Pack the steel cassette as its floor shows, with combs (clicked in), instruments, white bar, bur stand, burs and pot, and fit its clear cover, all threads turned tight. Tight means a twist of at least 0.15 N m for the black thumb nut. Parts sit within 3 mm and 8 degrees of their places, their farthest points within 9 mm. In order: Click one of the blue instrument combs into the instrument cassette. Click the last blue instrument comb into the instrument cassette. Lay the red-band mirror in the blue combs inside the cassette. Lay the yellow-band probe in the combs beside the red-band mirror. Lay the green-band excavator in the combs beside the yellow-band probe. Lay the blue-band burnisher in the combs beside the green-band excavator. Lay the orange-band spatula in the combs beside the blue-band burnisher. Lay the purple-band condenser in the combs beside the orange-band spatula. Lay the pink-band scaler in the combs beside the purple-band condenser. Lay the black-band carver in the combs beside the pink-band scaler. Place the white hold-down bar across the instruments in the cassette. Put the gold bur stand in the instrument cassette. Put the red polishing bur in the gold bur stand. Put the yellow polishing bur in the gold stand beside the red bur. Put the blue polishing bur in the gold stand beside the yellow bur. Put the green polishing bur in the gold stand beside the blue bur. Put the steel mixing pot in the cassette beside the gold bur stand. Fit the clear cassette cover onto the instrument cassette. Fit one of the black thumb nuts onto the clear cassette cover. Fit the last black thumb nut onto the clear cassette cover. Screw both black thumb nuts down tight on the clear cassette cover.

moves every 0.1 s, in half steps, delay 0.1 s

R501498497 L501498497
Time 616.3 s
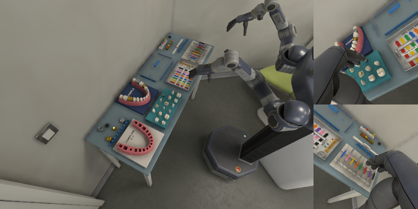C558 R644675510500600500411500545096t515488623i521606624m504606625r487607622l472604602e728672500 L570692419500600500589500455096t515512623i521394624m504394625r487393622l472396602e650689411

Lm500502500
Li498500500m500519499r500511501l500502501
R502498496 L502500496i496500500m500544485r500542494l502524507
Li495500500m501555462r502563467l506554496
Lm502541456r503550448l507561468
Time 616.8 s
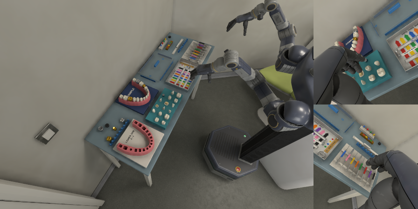C558 R644675510500600500411500545096t515488623i521606624m504606625r487607622l472604602e728672500 L570692419500600500589500455086t515512623i518395624m504428617r487423620l473411608e650689411

Li498500500m502517469r502523457l505538455
Ll501510466
Lm500501494l500499484
Lm500500496r500500498
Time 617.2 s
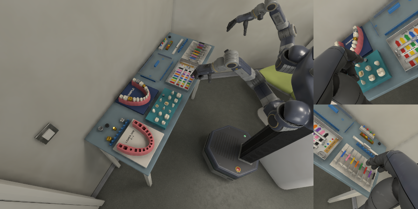C558 R644675510500600500411500545096t515488623i521606624m504606625r487607622l472604602e728672500 L570692419500600500589500455072t515512623i515395624m506456578r490461571l478461564e650689411

Lr500499496l501500496
R501500497 L501500497r500500498
Re502498499 Lr500500498e502498499
Re504496499 Lr500500499e505496497
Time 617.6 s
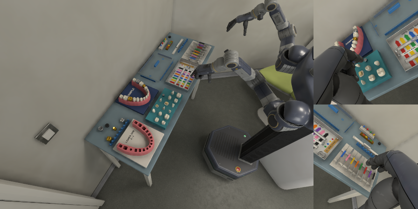C558 R643675510500600500411500545096t515488623i521606624m504606625r487607622l472604602e728672500 L570692419500600500589500455072t515512623i515394624m506456575r490460568l479461559e651689411

hold
Re506496498 Le508494497
Re508492497 Le509490496
Re508490497 Le510488493
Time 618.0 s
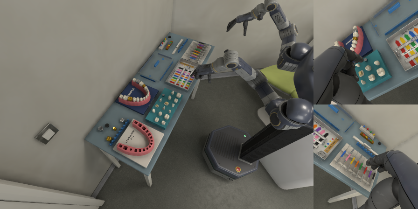C558 R644675510500600500411500545096t515488623i521606624m504606625r487607622l472604602e729671500 L570692419500600500589500455072t515512623i515394624m506456575r490460567l479461559e651688410

Re507492496 L502502496e510492493
Re508492494 Le510490493
Re508492494 Le509488492
Re510490493 Le510486491
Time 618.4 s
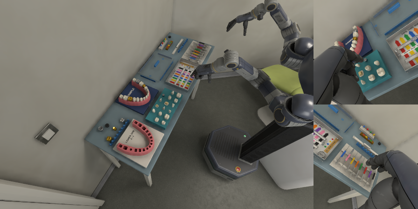C558 R644675510500600500411500545096t515488623i521606624m504606625r487607622l472604602e731669499 L570693419500600500589500455072t515512623i515394624m506456575r490460567l479461559e654685409

Re509490492 Le510486491
Re507490493 Le510486491
Re507490493 Le509486489
Re508488490 Le509486489
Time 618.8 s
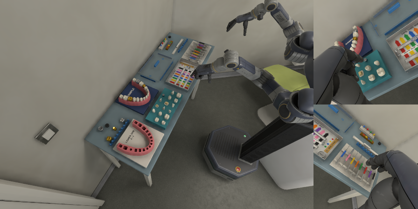C558 R644675510500600499411500545096t515488623i521606624m504606625r487607622l472604602e733666497 L570693419500600500589500455072t515512623i515394624m506456575r490460567l479461559e656682407

Re508488490 Le509486489
Re508488490 Le509486489
Re505488489 L501498497e508484487
Re507488488 L501498497e508482487
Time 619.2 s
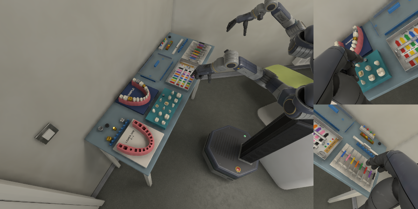C558 R644675510500600500411500545096t515488623i521606624m504606625r487607622l472604602e734663495 L570693419500600500589500455072t515512623i515394624m506456575r490460567l479461559e658679404

Re505488489 Le508486490
Re504492492 Le506490491
Re501494494 Le503490493
R501496497
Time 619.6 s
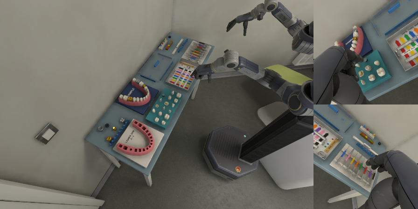C558 R644675510500600500411500545096t515488623i521606624m504606625r487607622l472604602e736661493 L570693419500600500589500455072t515512623i515394624m506456575r490460567l479461559e660676402

Re501496497 L501496497e501494497
hold
hold
R502498496 L502500496
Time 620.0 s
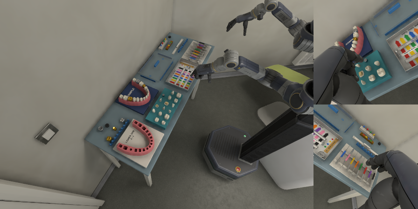C558 R643675510500600500411500545096t515488623i521606624m504606625r487607622l472604602e736660492 L570692419500600500589500455072t515512623i515394624m506456575r490460567l479461559e660675401

hold
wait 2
L498496497
L491492497502500503500
L481488496503500505500e483504500
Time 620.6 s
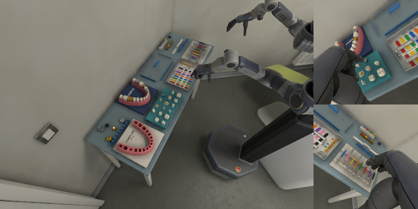C558 R644675510500600500411500545096t515488623i521606624m504606625r487607622l472604602e736660492 L569692419500600500589500455072t515512623i515394624m506456575r490460567l479461559e660675401

L471484496504500507500e472506497
L462478494506500508500e466508496
L454474493505500511500e458510495
L447470490506500513500e451512492
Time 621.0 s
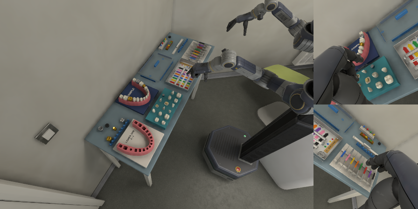C558 R644675510500600500411500545096t515488623i521606624m504606625r487607622l472604602e736660492 L562688419494600503589507455072t515512623i515394624m506456575r490460567l479461559e655676401

L439466485506500515500e446514488
L434466482507502517500e438514484
L432466478507502517500e434516477
L429466473504502517500e429518470
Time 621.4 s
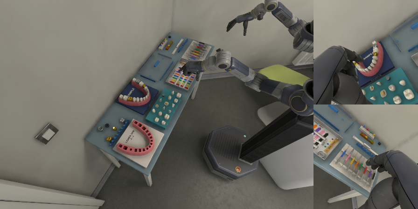C558 R644675510500600500411500545096t515488623i521606624m504606625r487607622l472604602e736660492 L547681416483598507587519455072t515512623i515394624m506456575r490460567l479461559e643678398

L429470466502502518500e429518463
L430474461501502516500e429518456
L432480457498504516500e429518449
L434488453497504514500e434520441
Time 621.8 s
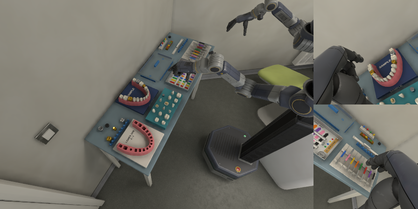C558 R644675510500600500411500545096t515488623i521606624m504606625r487607622l472604602e736660492 L531675409471595508583529453072t515512623i515394624m506456575r490460567l479461559e627682390

L437498446498504511500e436520434
L441508441497504507500e442518428
L446518435496504505500e450518425
L453526430495502503500e459518421
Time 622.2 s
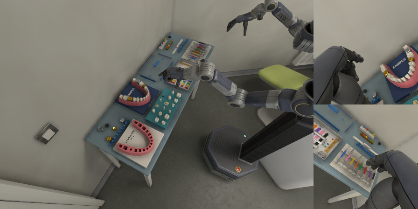C558 R643675510500600500411500545096t515488623i521606624m504606625r487607622l472604602e736660492 L517675398465593506580533450072t515512623i515394624m506456575r490460567l479461559e613686376

L460534426497502499500e467518419
L466542424498502497500e474516419
L472550423498502494500e480514420
L478554421499500491500e488514421
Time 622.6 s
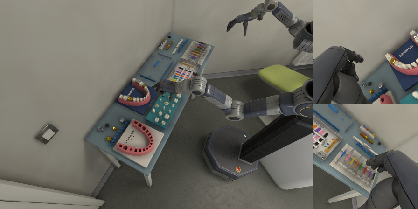C558 R644675510500600500411500545096t515488623i521606624m504606625r487607622l472604602e736660492 L508684382466594504579530447072t515512623i515394624m506456575r490460567l479461559e605690358

L487556420499498491500e494512427
L493558422500498490500e502512431
L500556428502498489500e505510436
L505556432504498488500e508508444
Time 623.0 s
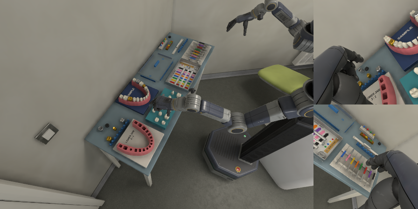C558 R643675509500600500411500545096t515488623i521606624m504606625r487607622l472604602e736660492 L505697365474596503582524448072t515512623i515394624m506456575r490460567l479461559e604693342

L506552438505496489500e510506450
L508546444503496491500e511506456
L510540450503496491500e511506463
L511534459504496492500e509504470
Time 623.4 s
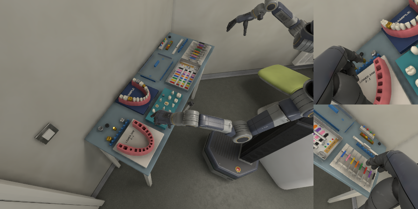C558 R643675509500600500411500545096t515488623i521606624m504606625r487607622l472604602e736660492 L507708352482598505585519451072t515512623i515394624m506456575r490460567l479461559e606695330

L511528466503498493500e510502476
L509520474502498496500e508502483
L508512483502498496500e505502489
L504506492
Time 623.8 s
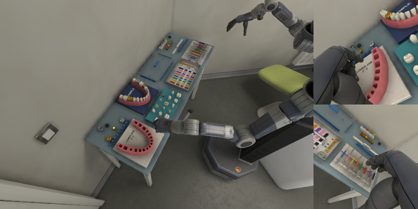C558 R643675509500600500411500545096t515488623i521606624m504606625r487607622l472604602e736660492 L509714346486599507587516453072t515512623i515394624m506456575r490460567l479461559e609696325

L502500496500500500500
hold
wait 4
L503496498
hold
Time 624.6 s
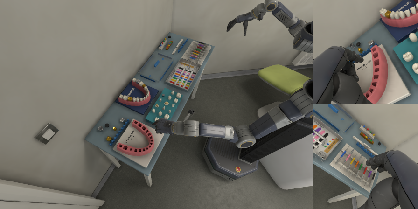C558 R643675509500600500411500545096t515488623i521606624m504606625r487607622l472604602e736660492 L509715345486599507587516453072t515512623i515394624m506456575r490460567l479461559e609696324

hold
hold
B502501500
B508503499
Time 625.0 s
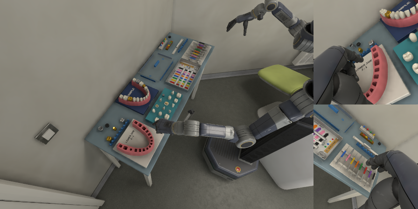C558 R643675509500600500411500545096t515488623i521606624m504606625r487607622l472604602e736660492 L509714345486599507587515453072t515512623i515394624m506456575r490460567l479461559e609696324

L499500498 B517507499
B527511498
B536514498
B543517497
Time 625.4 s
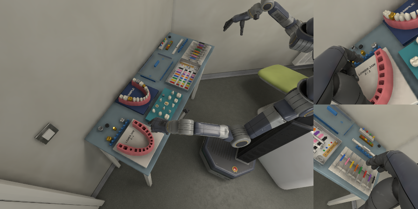C558 R636675511500600500411500546096t515488623i521606624m504606625r487607622l472604602e729660493 L500713347486599507587516453072t515512623i515394624m506456575r490460567l479461559e601696325

B548519497
B551520496
B553521496
B553521497
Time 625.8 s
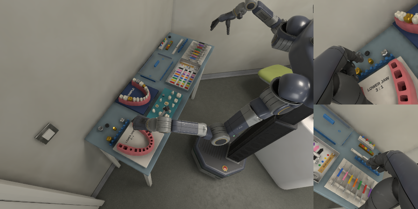C558 R613675513500600500411500547096t515488623i521606624m504606625r487607622l472604602e708660495 L476714351487599508586515452072t515512623i515394624m506456575r490460567l479461559e579696328

B551520497
B547518497
B542516497
B535514498
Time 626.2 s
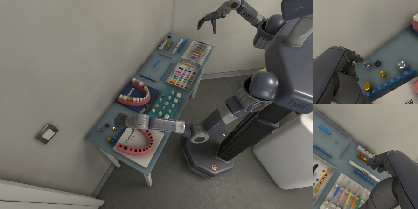C558 R590675516500600500412500547096t515488623i521606624m504606625r487607622l472604602e685660497 L452715355487599508586515451072t515512623i515394624m506456575r490460567l479461559e554696332

B527511498
B518507499
B509504499
hold
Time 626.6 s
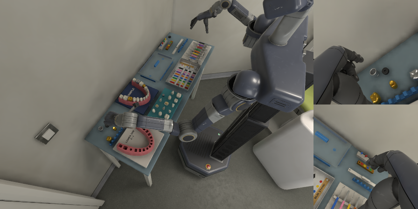C558 R579675518500600500412500548096t515488623i521606624m504606625r487607622l472604602e673660498 L440715357487599508586515450072t515512623i515394624m506456575r490460567l479461559e541696334

hold
hold
hold
hold
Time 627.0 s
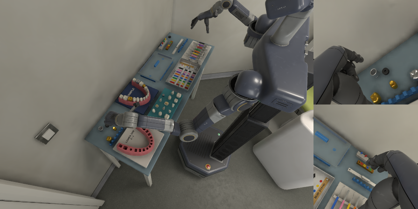C558 R581675518500600500412500548096t515488623i521606624m504606625r487607622l472604602e672660498 L441714357486599508585516450072t515512623i515394624m506456575r490460567l479461559e540696334

hold
hold
hold
R498508497 L505508504t500498500i500501500
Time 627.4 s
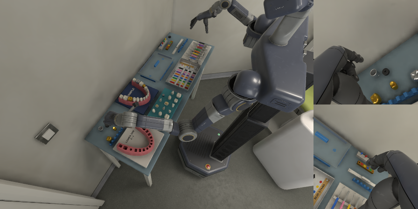C558 R580675518500600500412500548096t515488623i521606624m504606625r487607622l472604602e672660498 L440714358487599508585515450072t515512623i515394624m506456575r490460567l479461559e540696334

R485520496500502500500 L507522510t500490501i500509501
R469538494500504500500 L507542517t500487501i500512501
R458554492500506500500 L506558520t500485501i500516501
R450570490500508500500 L508570516500502500500t500487500i500514500
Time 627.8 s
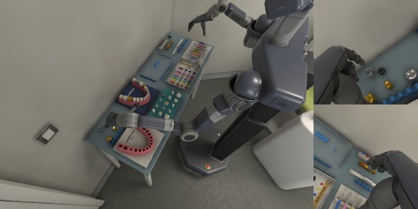C558 R575682517500600499413500550096t515488623i521606624m504606625r487607622l472604602e669662498 L442721360487599508585515450055t515501624i515405625m506456575r490460567l479461559e542698335

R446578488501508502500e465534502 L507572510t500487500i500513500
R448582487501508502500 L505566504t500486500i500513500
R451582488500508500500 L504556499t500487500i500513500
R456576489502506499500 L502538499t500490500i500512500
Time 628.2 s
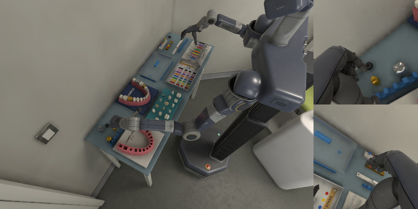C558 R563699515500600499417501555096t515488623i521606624m504606625r487607622l472604602e662670499 L442736363487599508585515450030t515485624i515423625m506456575r490460567l479461559e546701337

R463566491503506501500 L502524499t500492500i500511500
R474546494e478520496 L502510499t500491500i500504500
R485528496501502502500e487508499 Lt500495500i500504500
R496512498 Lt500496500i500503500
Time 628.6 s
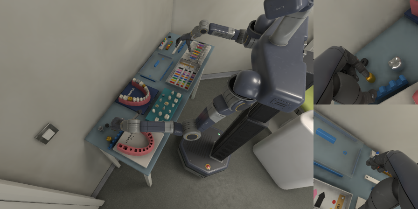C558 R555712514500600500419500558096t515488623i521606624m504606625r487607622l472604602e655677497 L442741363487599508585515450014t515473625i516434625m506456575r490460567l479461559e547701337

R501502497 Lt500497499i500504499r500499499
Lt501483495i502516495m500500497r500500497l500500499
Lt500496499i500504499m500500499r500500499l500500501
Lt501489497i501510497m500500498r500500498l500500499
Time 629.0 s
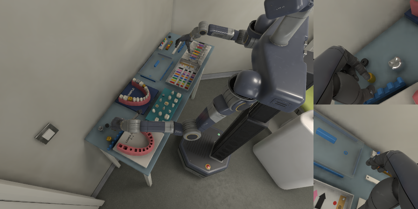C558 R555713514500600500419500558096t515488623i521606624m504606625r487607622l472604602e654677497 L442741363487599508585516450000t516463622i517444623m506456573r490460565l479461559e547701337

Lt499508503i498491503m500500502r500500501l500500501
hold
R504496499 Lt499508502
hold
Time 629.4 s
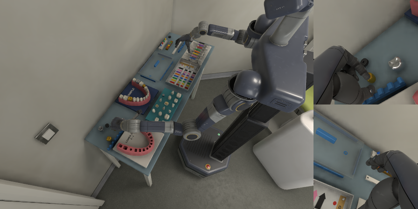C558 R555713514500600500419500558096t515488623i521606624m504606625r487607622l472604602e654677497 L442741363487599508585515450006t515468624i515438625m506456575r490460566l479461560e547701337

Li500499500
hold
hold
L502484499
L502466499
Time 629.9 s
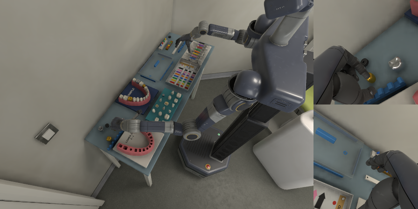C558 R555713514500600500419500558096t515488623i521606624m504606625r487607622l472604602e654677497 L442741363487599508585515450008t515469624i515437625m506456575r490460566l479461560e547701337

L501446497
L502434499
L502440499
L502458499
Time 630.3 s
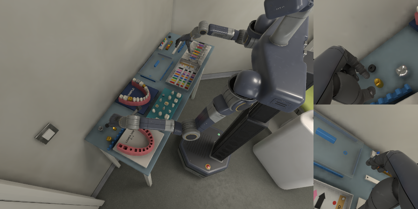C558 R555713514500600500419500558096t515488623i521606624m504606625r487607622l472604602e654677497 L442729363486599508585516450008t515469624i515437625m506456575r490460566l479461560e545700337

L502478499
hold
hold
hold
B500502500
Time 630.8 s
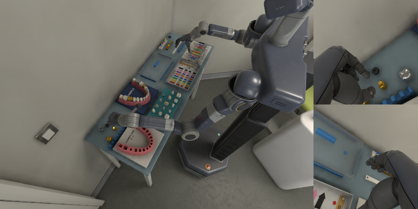C558 R555713514500600500419500558096t515488623i521606624m504606625r487607622l472604602e654677497 L442725363487599508585515450008t515469624i515437625m506456575r490460566l479461560e544699337

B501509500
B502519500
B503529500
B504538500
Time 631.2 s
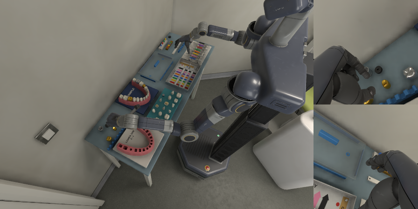C558 R552713509500600500419500558096t515488623i521606624m504606625r487607622l472604602e650677491 L439724358486599507585515450008t515469624i515437625m506456575r490460566l479461560e540699330

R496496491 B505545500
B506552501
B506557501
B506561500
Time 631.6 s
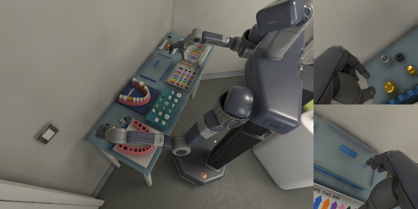C558 R540713492500600500419500558096t515488623i521606624m504606625r487607622l472604602e641677478 L427725340487599508585516450008t515469624i515437625m506456575r490460566l479461560e531699317

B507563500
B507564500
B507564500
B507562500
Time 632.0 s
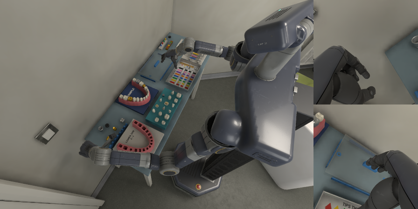C558 R524713468500600500419500558096t515488623i521606624m504606625r487607622l472604602e625677455 L411725317487599508585515450008t515469624i515437625m506456575r490460566l479461560e515699294

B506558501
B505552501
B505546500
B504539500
